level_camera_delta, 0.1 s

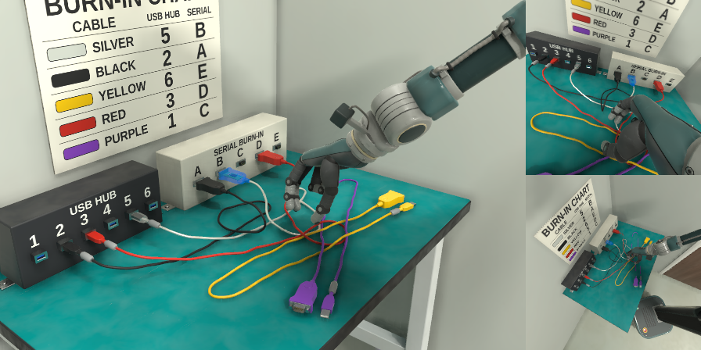R 69 406 792, -31 93 -21, -60 -2 80, 40, tips 15 19 124, 24 74 125, 6 75 125, -10 40 66, -21 39 59. Base. Camera 486, 0 40 92, 100 0 0

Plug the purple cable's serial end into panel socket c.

R507509447502473497501t500500500i500500500m500500500r500500500l501500500 B500500500
